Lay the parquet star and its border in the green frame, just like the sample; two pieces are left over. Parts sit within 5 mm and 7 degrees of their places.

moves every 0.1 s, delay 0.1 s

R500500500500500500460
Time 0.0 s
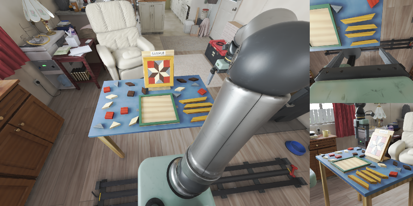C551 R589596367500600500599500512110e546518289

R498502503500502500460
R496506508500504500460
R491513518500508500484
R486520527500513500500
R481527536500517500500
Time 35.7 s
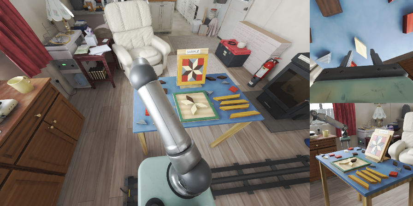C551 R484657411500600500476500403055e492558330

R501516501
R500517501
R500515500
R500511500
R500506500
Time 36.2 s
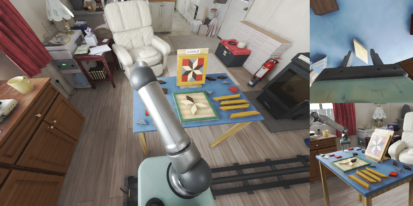C551 R484665411500600500476500403055e492562332

hold
hold
R500500500500500500478
hold
hold
hold
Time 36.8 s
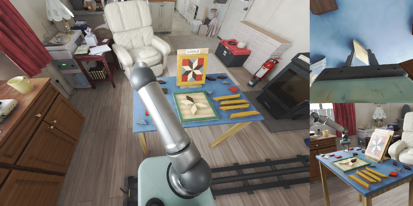C551 R484666411500600500476500403038e491562333

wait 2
R500493500
R503485499
R513476498500496500500
R527473496500491500500
R543478494500486500500
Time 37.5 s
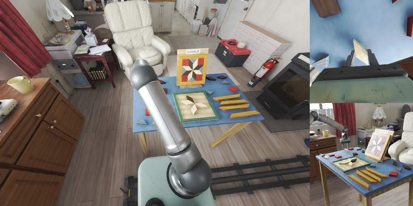C551 R487660410500600500479500402038e493558331

R554487492500482500500
R560494491500480500500
R561498491500480500500
R561500491500480500500
R560500491500480500500
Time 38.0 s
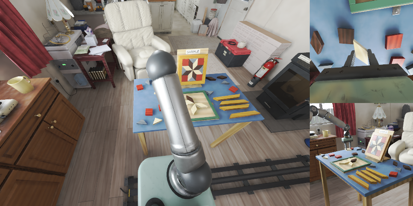C551 R516653407500600500512500401038e510547330

R560500491499480499500
R560500491500480499500
R561500491500481500500
R561499490500481500500
R561500491500480500500
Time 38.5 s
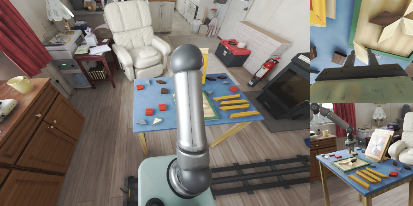C551 R549653402500600500548500412038e529542331

R559501491500480500500
R555503492500482499500
R547505493500484499500
R532506495500489500500
R517507498500494500500
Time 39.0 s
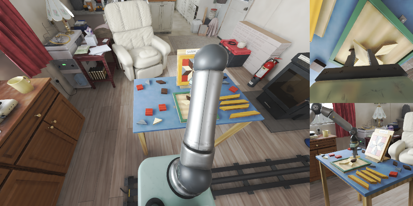C551 R580654398500600500575500434038e547543332

R507505499
R502502500
hold
hold
hold
hold
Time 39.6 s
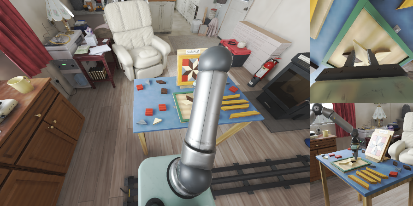C551 R585656397500600500579500438038e550545333

hold
R499502500501500499500
R498505500
R499508500501500499500
R500509500
R499509499
R498509498
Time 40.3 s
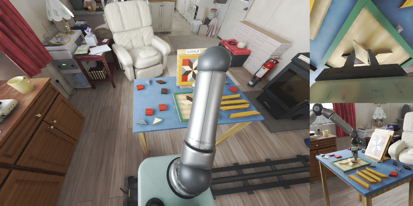C551 R584659397502600501579500438038e550545333

R498508498
R499507499
R499505500
R500502500500500500510
R500501500500500500507
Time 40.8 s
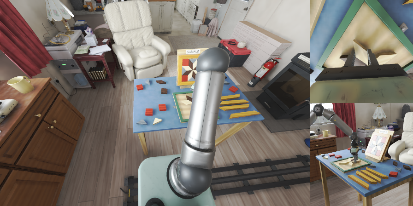C551 R584663397502600501579500438038e550547335

R500500500
hold
hold
hold
R500493500
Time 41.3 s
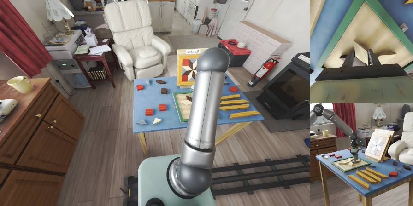C551 R584663397502600501579500438045e550547335

R498486501500498500500
R487480507501492500500
R474479515501484499510
R461483524501477499500
R453490530502471499500
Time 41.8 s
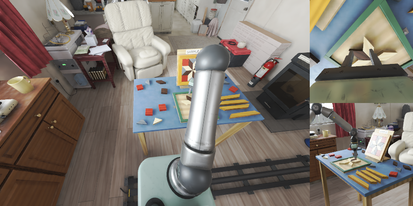C551 R576655401502600503588500453055e547543332

R451496534502469500500
R452499535502469500500
R453501537502469500500
R453499538502469500500
R455500539502468500500
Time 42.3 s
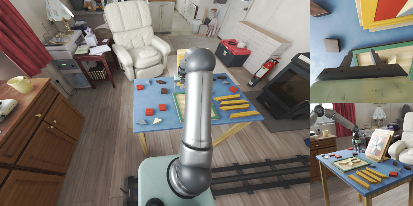C551 R549653420499600507599500510055e541548337

R455501540503468501500
R456501541503469501500
R458501541502470501500
R462504538502472501500
R468506534502476502500
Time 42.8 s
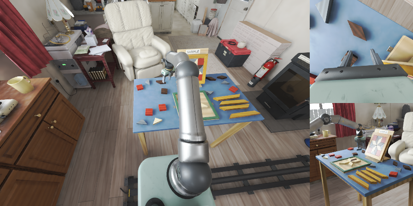C551 R524653442493599508577500564055e536566349

R478506524501483501500
R488506514501491501500
R494503506501496501500
R498501502501499500500
R500500501
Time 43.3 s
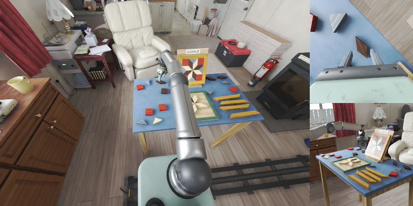C551 R515656450490599507560500580055e532588357

hold
hold
hold
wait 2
R500504500
R500510500
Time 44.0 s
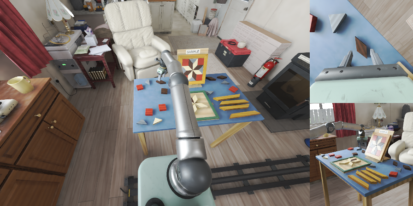C551 R516656451490599508560500580055e532587357

R500514500
R500515500
R500513500
R500510500
R500505501
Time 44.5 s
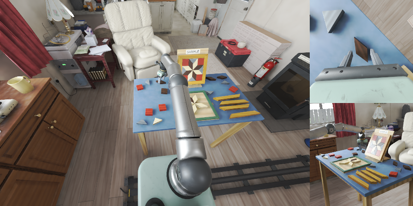C551 R516664451490599508560500580055e532590357

R500502501
R500501500
R500501499500500500478
R500500500
hold
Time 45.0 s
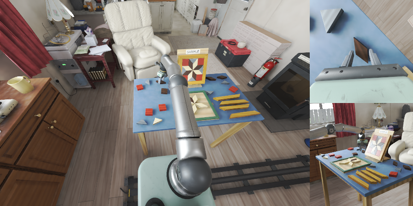C551 R516665451490599508560500580037e532591358

hold
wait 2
R500492500
R501484498500499500500
R508476488500496500500
R517473476500493500500
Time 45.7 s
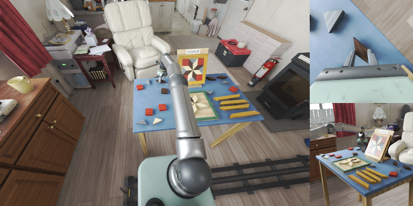C551 R516661450490599508560500580037e532589357

R527477463500489500500
R533487453499486500500
R535494448499485500500e524449469
R535498447499485500500
R535501447499485500500
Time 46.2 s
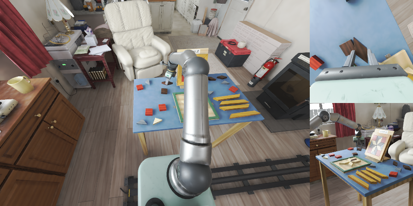C551 R530652430489599506541499591037e544557344

R536501447499485500500
R535500448499485500500
R536500448499485500500
R536501448499485500500
R535502449499485500500
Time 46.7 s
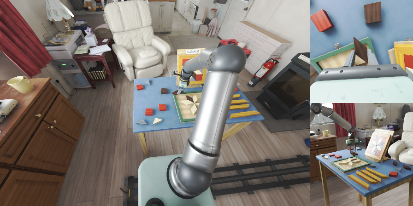C551 R551652401488599502513500599037e557540326

R532503453500486500500
R528504459500488500500
R520506472499492500500
R511508485499495500500
R504506494
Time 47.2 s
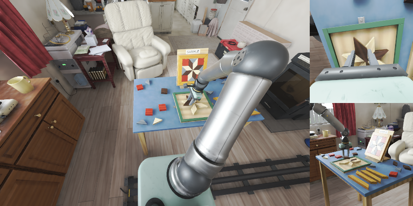C551 R567653378487599499490500599037e566533314

hold
hold
hold
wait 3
R501502500
R501505500
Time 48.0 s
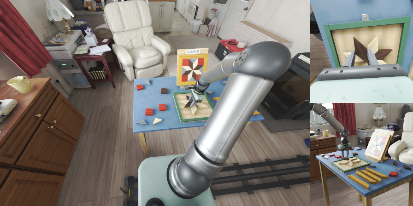C551 R568655377488599498488500599037e567534313

R501508500
R500509500
R501509501
R502508502
R502506502
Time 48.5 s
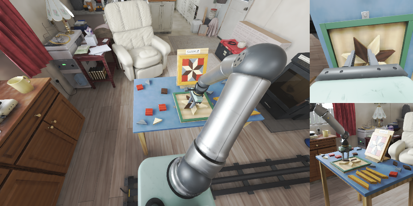C551 R569660377488599498488500599037e568536316

R502504501
R501502501
R500501501500500500510
R500500500500500500507
hold
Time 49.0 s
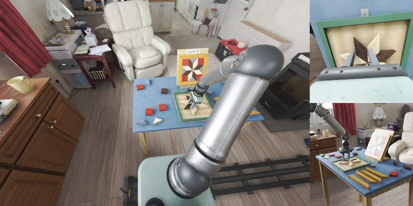C551 R569661378487599498488500599048e569537317

R500500500
hold
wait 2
R499493500
R495486499
R479483497501501499500
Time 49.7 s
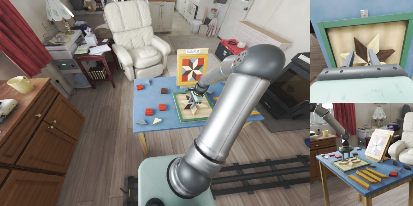C551 R569659378488599498488500599044e569536316

R461484494500501498526
R448488492500502497500
R442494492500503497500
R439497491500503498500
R439499491500502498500
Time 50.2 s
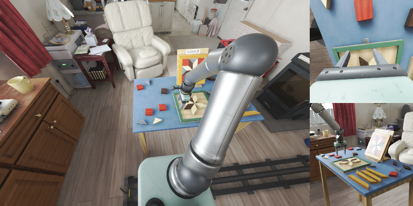C551 R544653374492600499492500600070e555529312

R440500491500502497500
R439500492500502497500
R439501491500503498500
R440502491500503498500
R445504492500502498500
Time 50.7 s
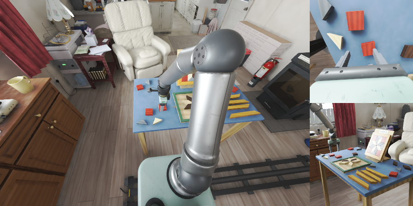C551 R510653368497600500497500600070e538527312

R452506493500502498500
R466508495
R480508497
R492504499500500500500
hold
